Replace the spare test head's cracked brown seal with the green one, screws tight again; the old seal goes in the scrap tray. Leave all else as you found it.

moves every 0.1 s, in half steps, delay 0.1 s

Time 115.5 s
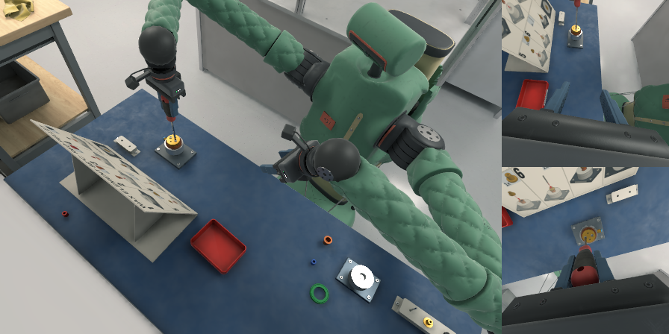C556 R451672409500600499424500565033e449634534 L524661360455575549573500568058e648661269

R503488499502508501500
R503488499502546501500
R503492499500586500500
R504494500500606500500e507478495
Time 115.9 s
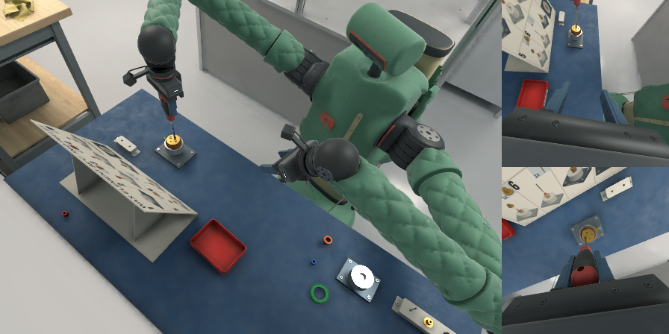C556 R451671409500600500441500581033e450633534 L523661360455575549573500568058e648661269

R504496502500610500500
R502498501500610500500
R502496501500612500500e510474490
R503494499500610500500
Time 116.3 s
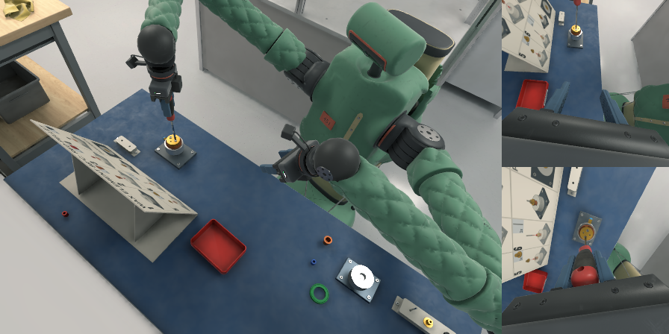C556 R451671409500600500518500598033e453627535 L524661360455575549573500568058e648661269

R502496501500610500500
R504496502500608500500e513472489
R504496502500610500500
R504496500500610500500
